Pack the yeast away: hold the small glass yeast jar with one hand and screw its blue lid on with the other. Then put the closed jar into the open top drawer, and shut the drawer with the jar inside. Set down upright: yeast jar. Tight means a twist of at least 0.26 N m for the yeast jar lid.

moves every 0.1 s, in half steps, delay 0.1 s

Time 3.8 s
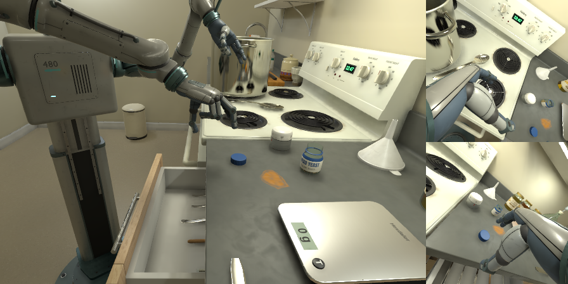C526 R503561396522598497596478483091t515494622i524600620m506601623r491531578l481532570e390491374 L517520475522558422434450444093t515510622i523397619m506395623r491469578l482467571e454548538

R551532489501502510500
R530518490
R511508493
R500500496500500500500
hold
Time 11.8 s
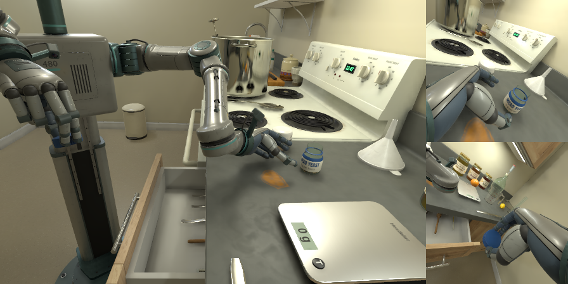C526 R439542339522596484579473445033t517520622i523569623m506567622r492528564l483531556e322502349 L551570387588546490488500401076t515498622i523407622m506407623r492469578l482468571e494523444

L528504501
L537508502
L540508499
L540510499
L538512495t500495500i500507501m500505500
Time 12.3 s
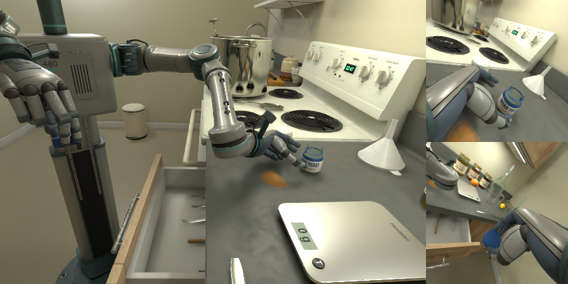C526 R440542339522596484579473445033t515520622i524569623m506567622r492528564l483531556e322502349 L558571387588547490488500401076t515498622i523407622m506407623r492469578l482468571e494526444

L533514497
L525512497t500495500m500505500
L520508498m500503500
L513504498
L506502499i500502500m500502500r500500499
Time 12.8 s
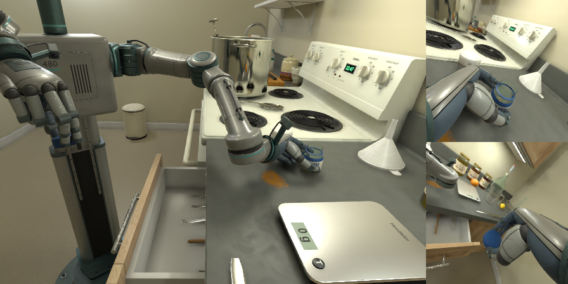C526 R439542339522596484579473445033t515520622i524569623m506567622r492528564l483531556e322502349 L566574387588547490488500401064t515492622i523413623m506413623r492469578l482468571e493530441

Lt500490499i500507500m500507499r500501497l501500498
Lt501479497i500512500m500512498r500501496l501501496
Lt500502500i500506500m500505500r499500500l500500501
R500500500 Li500505500m500504501
Lt500502500i500502500m500501500l500499502
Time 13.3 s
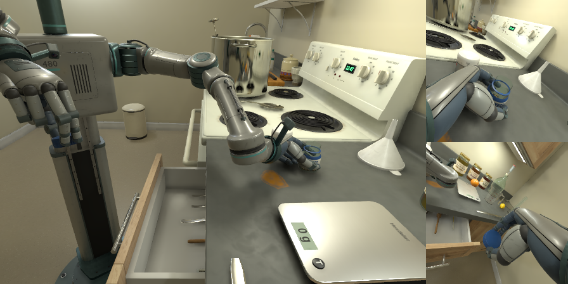C526 R439542339522596484579473445033t515520622i524569623m506567622r492528564l483531556e322502349 L567574387588547489488500401044t516481621i523422623m506422622r492469576l482468568e493531441

Lt501484497i500508499m500507498r500500497l501500498
L502502501t502470493i499514498m500513497r501501496l502501496
Lt502473492i499515497m500514496r501501496
Lt502474492i499515497m500514496r500501496l501501496
Lt502473491m499515496r500501496l501501496
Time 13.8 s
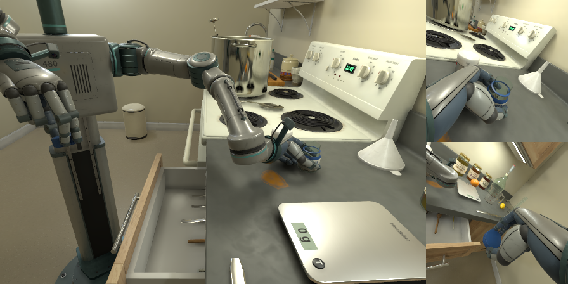C526 R439542339522596484579473445033t515520622i524569623m506567622r492528564l483531556e321502349 L567574387588547489488500401038t516481621i523429622m506427622r492470575l483469566e493531441

Lr500501496l501500496
Lt502472491r500501496l501500496
Lm500514496r500501496
Lr500501496l500500497
Lt501476493i499511498m500511497r500501496
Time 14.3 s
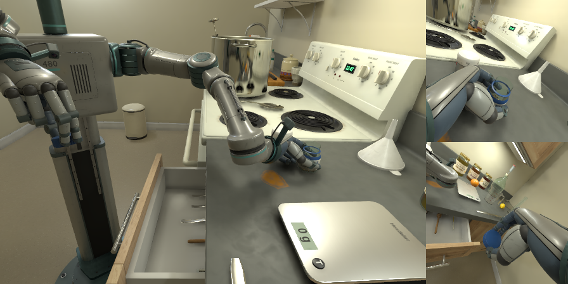C526 R439542339522596484579473445033t515520622i524569623m506567622r492528564l483531556e321502349 L567574387588547489488500401037t516481622i524430622m506427622r492471569l484470560e493531441

Lt500481495i499508499m500509498r500500496
L499500497l500499499
L489482495r500500497
L473460490500504500500r500500497
L443454479500520500500t502479495i499510499m499511497e514462534
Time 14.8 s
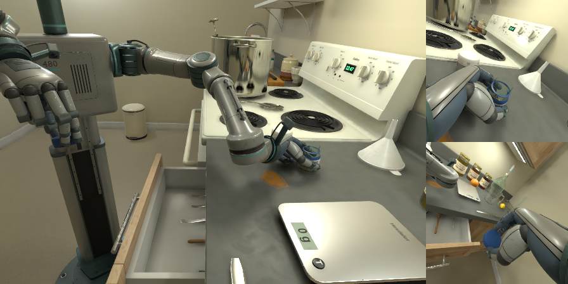C526 R440542339522596484579473445033t515520622i524569623m506567622r492528564l483531556e321502349 L566573386588547489488500401038t515481622i524429622m507427622r492472565l483469557e493530441

L411464469500540500500e520464555
L396482464500556500500t503475493i499511498m499512496e520472562
L393494460500562500500t504472491i498512497m499513496e517484560
L393502457500564500500t504470490e514498553
L394502455500564500500e511506547
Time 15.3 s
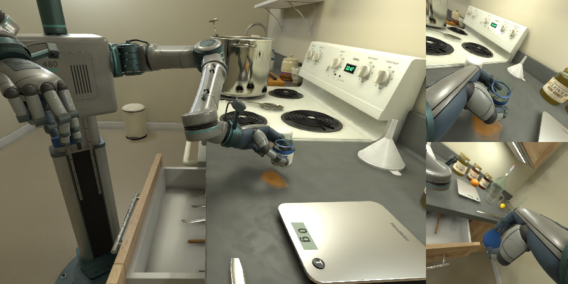C526 R439542339522596484579473445033t515520622i524569623m506567622r492528564l483531556e321502349 L543566377577547457452500412038t515482622i524431623m506428622r492472564l483469556e497522454

L391502456499566502500m500513496
Rt504531489m499487495 L391502456499566502500
R505502503502502501500 L393502457499564502500
R510506506504502505500 L391504459499562502500
R514510511506504509500 L393504464500556500500e503514518
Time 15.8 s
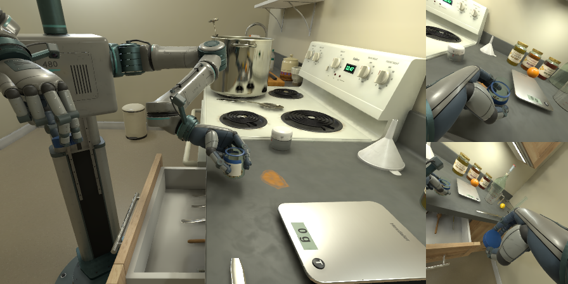C526 R440542340522596484579473445033t516520622i524569623m505567622r492528564l483531556e322502349 L512566363540547421411500455037t516481622i523430622m506428622r492472564l483469556e499524465

R519512514510506511500 L387506470500552500500e502516508
R521512515510506514500 L385508473499550502500
R522514518510506514500 L385508473499550502500
R523514516509506512500 L385508473500550500500
R521512515510506511500 L388508473500548500500
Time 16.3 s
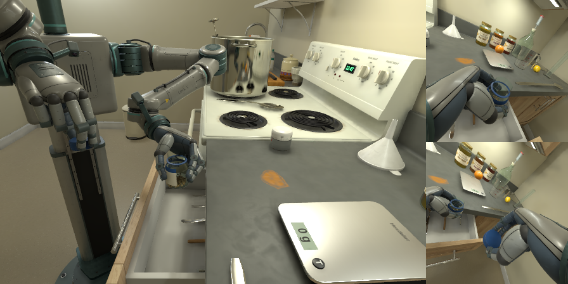C526 R444545344511599492578486439033t516520622i524570623m505567622r492528564l483531556e332497348 L481568355499547412400500501037t516481622i523430622m506428622r492472564l483469556e500526466

R519512514510506511500 L395508475501544503500e497514479
R516510512508504510500 L410506477501538503500
R513508510506502509500 L431504483500530500500
R509504505504502505500t502531489 L452502487500522500500
R505504503 L472502492
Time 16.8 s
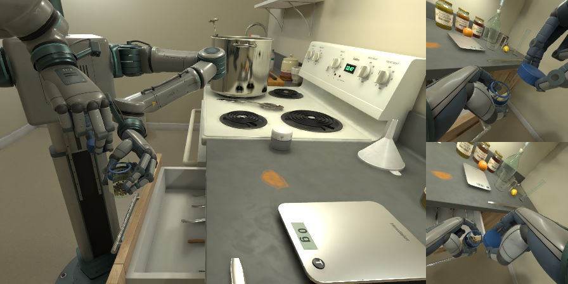C526 R449548347501600499576498435033t516520622i524570623m505567622r492528564l483531556e342495349 L454570349468547418407500537037t516481622i523430622m506428622r492472564l483469556e499528460

L490500496500504500500
R500500500500500500500
L502500501t502471491
hold
hold
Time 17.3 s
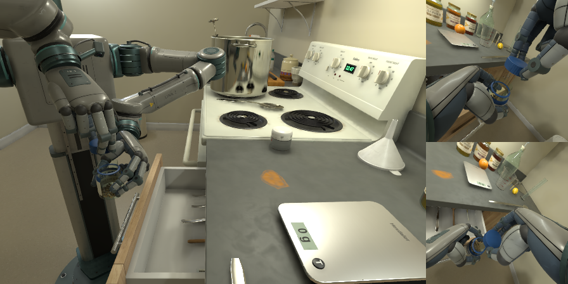C526 R449549348500600500576500435033t515520622i524570623m505567622r492528564l483531556e343495349 L450570348463547420409500542037t516481622i523430622m506428622r492472564l483469556e499528459

R500506504
R499514509499500497500 L500500500
R501522510
R500526507501500498500
R500526504501500498500
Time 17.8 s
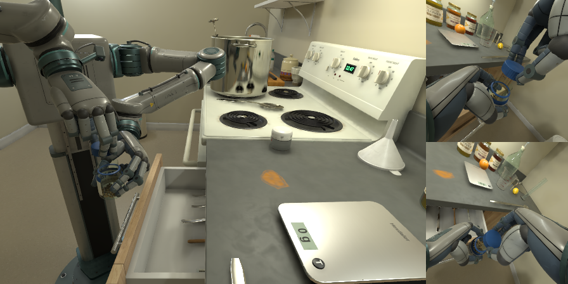C526 R449552349501600500576499435033t515520622i524570623m505567622r492528564l483531556e343496349 L450570348463547420409500542037t516481622i523430622m506428622r492472564l483469556e499528459

R499520502
R500512500
hold
hold
hold
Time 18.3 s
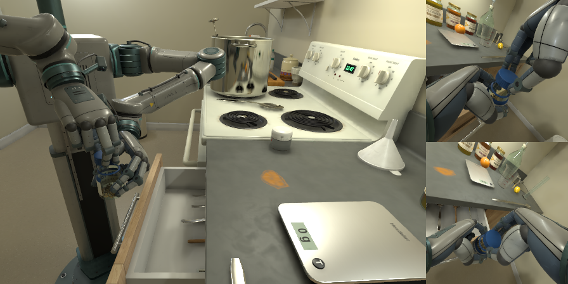C526 R449556350502600500576499435033t515520622i524570623m505567622r492528564l483531556e343497348 L450570348463547420409500542037t516481622i523430622m506428622r492472564l483469556e499528459

R502502501
R502504501
R502508501
R499510502
R499510502
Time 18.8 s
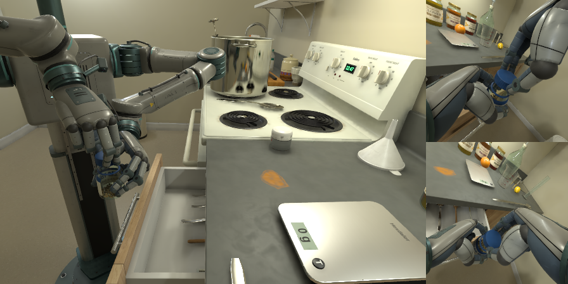C526 R450557350502600500576499435033t515520622i524570623m505567622r492528564l483531556e344498348 L450570348463547420409500542037t516481622i523430622m506428622r492472564l483469556e499528459

R500510500
R500508500
R500506500
hold
hold
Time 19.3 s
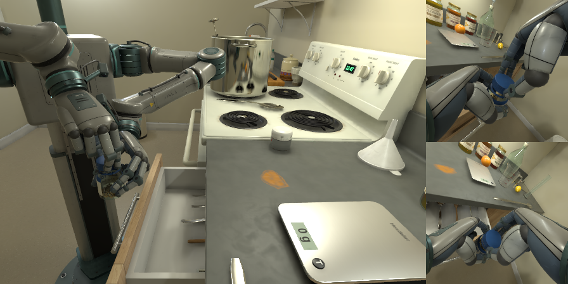C526 R450559350502600500576499435033t515520622i524569623m505567622r492528564l483531556e344498347 L450570348463547420409500542037t516481622i523430622m506428622r492472564l483469556e499528459

R500500500 Lt501471490i500511498m499514495
hold
hold
hold
hold
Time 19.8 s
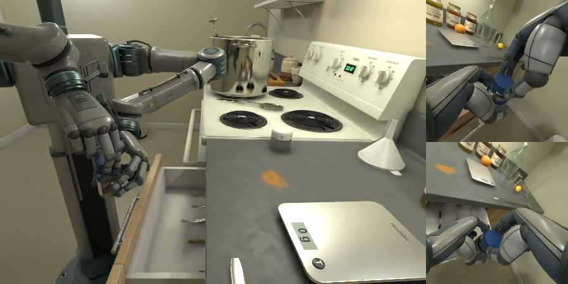C526 R450559350502600500576498435033t515520622i524569623m505567622r492528564l483531556e344498347 L451570348463547420409500542037t515481622i524430622m506428622r492472564l483469556e499528459

hold
R500502500500522500500
R499502502500546500500
R499502502500566500500
R499502502500580500500
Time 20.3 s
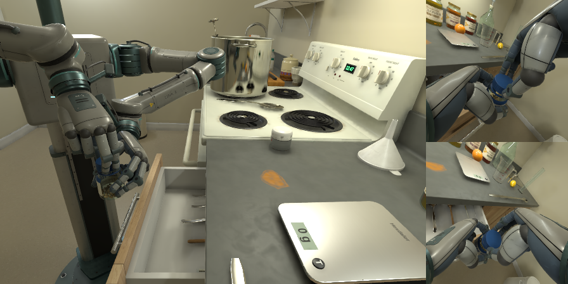C526 R449560350502600500564498423033t514520622i524569623m505567623r492528564l483531556e347496349 L450570348463547420409500542037t515481622i524430622m506428622r492472564l483469556e499528459

R500502504500588500500e580470533
R499502502499590502500
R499502502501588503500
R500502504502588501500
R500502504502590501500
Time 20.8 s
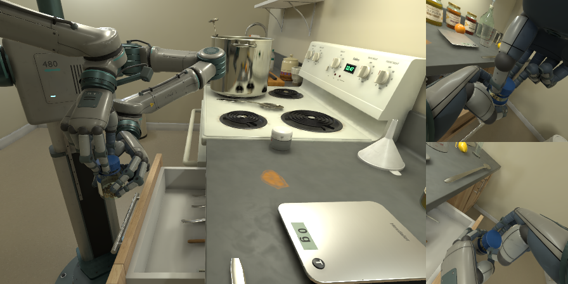C526 R449560350501600498492498400033t513520622i524569623m505568623r492528564l483531556e367489358 L451570348463547420409500542037t514481622i524430623m505427622r492472564l483469556e499528459

R500502504502590501500
R501502503500588500500t506530490i497481495m501486495 Lt504472491
R502502504500588500500
R502502504502588501500
R502502504502586501500
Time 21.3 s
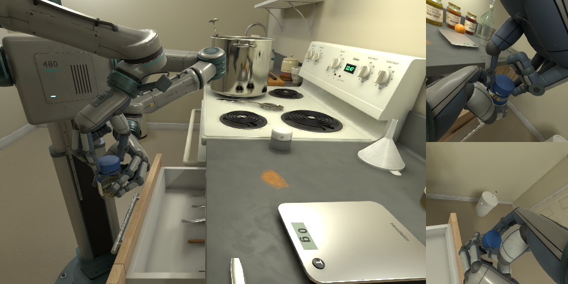C526 R449560351500600497422498438033t514520622i523569623m507568623r492528564l483531556e385492368 L451570348463547420409500542037t515481622i524430623m506427622r492472564l483469556e499528459

R502502501502578501500
R502502501501566498500
R502502501501552498500
R502502501502538501500
R502502501500520500500t506531489
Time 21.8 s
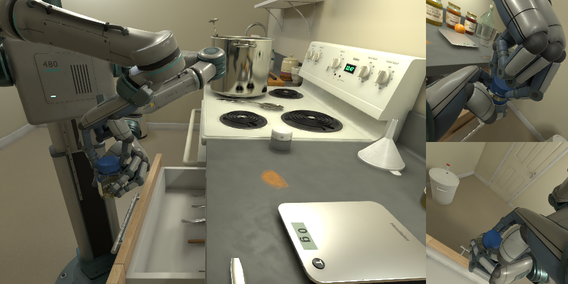C526 R449560351498600498400498499033t514520622i523569623m507568623r492528564l483531556e394499372 L451570348463547420409500542037t515481622i524430623m506427622r492472564l483469556e499528459

hold
hold
Rt503524493i499485496m499490496 Lt505467488i498514497m500518494
Rt501508498i500495499m500497499 Lt506462485i498517496m500520492
Rt500499500i500501500m500501500r500500501l499500500 Lt506461484i498518496
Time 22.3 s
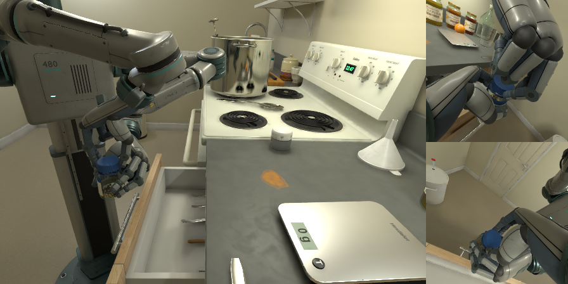C526 R449560351498600498400498508033t516520622i523570623m507568623r492528564l483531556e395500372 L450570348463547420409500542037t515481622i524430623m506427622r492472564l483469556e499528459

Rt500497500i499503500m500503500r500500501l499500500 Lm499520492
Rt500495500i499504500m500505500r500500499l501500500 Lm499520492
Rt500493500i499510500m500511500r500501506l500500506
Rt500497500i500508500m500509500r499501508l500500509
Rt499500500i501504500m500504500r499501506l500500506
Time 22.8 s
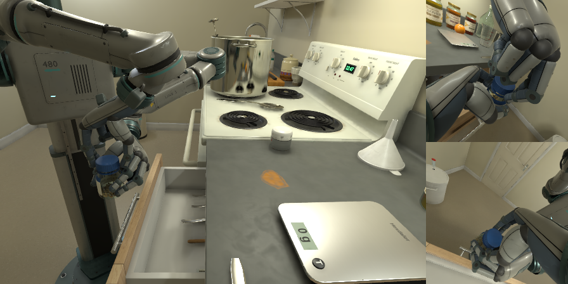C526 R449560351498600498400498508045t515515622i523576623m507575623r492528566l483531558e395500372 L450570348463547420409500542036t517481622i524431623m506429621r492472564l483469556e499528459

Ri501499500r500501503l500501507
Rr500501503l500501506
Rr500501503l500501506
Rr499501503 Lt503460483i498516496
R500500500500498500500t500498501i500502500m500502500r499501502
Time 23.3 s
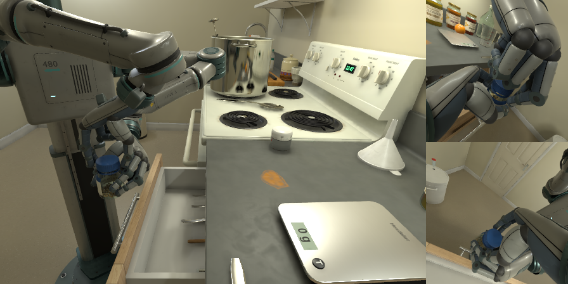C526 R449560351498600498400498508048t515516622i524579623m507579623r492530576l482532568e395500372 L450570348463547420409500542036t517481622i524431623m506429621r492472564l483469556e499528459

R499500497500476500500
R499498497500450500500t500498500
R499498497500424500500t500498500
R501500498500408500500t500497500
R502500497500402500500e451470472
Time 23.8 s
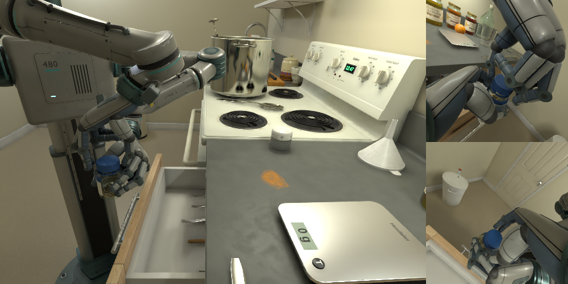C526 R449560351499600498403498474051t515515622i524581623m507581623r491531578l482532570e391496371 L451570348463547420409500542036t517481622i524431623m506429621r492472564l483469556e499528459

R502498497498402499500
R502498497498400499500
R501500498500402500500t500501500
R503498499500400500500
R503498499498402499500
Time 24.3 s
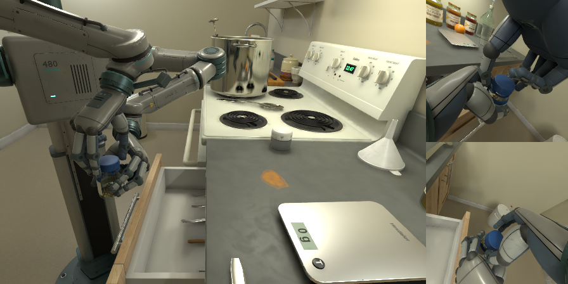C526 R450560350501600498463498407054t515513622i524581623m507581623r491531578l482532570e375489362 L450570348463547420409500542036t517481622i524431623m506429621r492472564l483469556e499528459

R501500498498400499500
R500500500500402500500e410530451
R500500500500412500500
R501502498501428498500t500503500i500498500m500498500
R500502500503442499500
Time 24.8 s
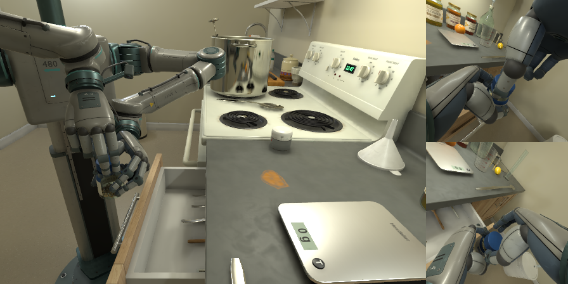C526 R450560350502600498550498414053t515513622i524581623m507581623r491531578l482532570e353493351 L450570348463547420409500542036t517481622i524431623m506429621r492472564l483469556e499528459

R500500500502458501500t500504500m500495500
R501500498500476500500m500495500 Lt502460483m500518493
Ri500499500m500495500
R500500500t499497500m500495500
Ri500504500m500495500
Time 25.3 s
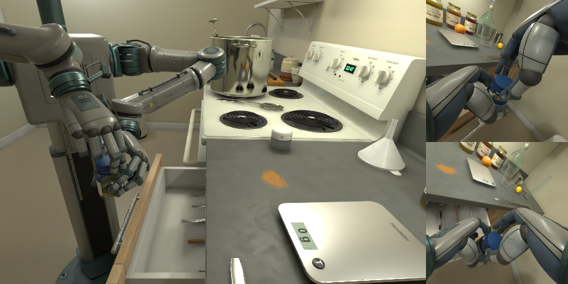C526 R451560350502600500576498435046t516516622i524579623m507575623r491531578l482532570e345498347 L451570348463547420409500542036t516481622i524431623m506428622r492472564l483469556e499528459

Rm500495500
Ri500504500m500495500
Ri500504500m500495500
Rm500495500
Rt501510499i500499500m500496499
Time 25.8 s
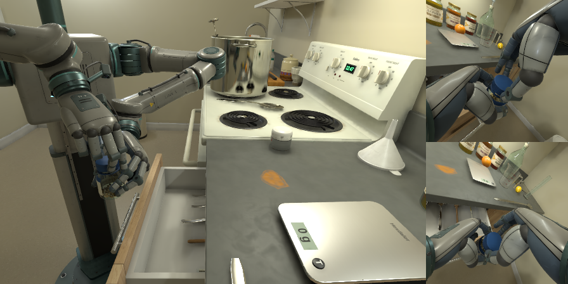C526 R451560350502600500576498435048t515513622i524584623m507567623r491531578l482532570e345498347 L450570348463547420409500542036t514481622i524431622m507428622r492472564l483469556e499528459

Rt502527494i499489500m499490496r500499496l501500498
Rt504540486i498481499m499482491l502499496
Rt504541484i498482498m499478489r501499496 Lt506460483m499519493
Rt504541483i499484497m498470487r501499496l502499496
Rt503540483i499487497m497467485r500499496l501499496
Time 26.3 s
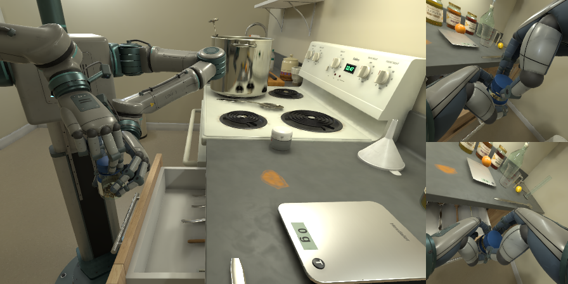C526 R450560351502600500576498435034t516521621i522570623m508570624r491531575l483531566e345498347 L451570348463547420409500542036t516481622i524431623m507428622r492472564l483469556e499528459

Ri499488497r500499496l501499496
Rt503542481i499490497r500499496l501500496
R500500500500504500500r500499496
R500502500500518500500r500499496l501500498
R499502502500536500500r500499496l500500498
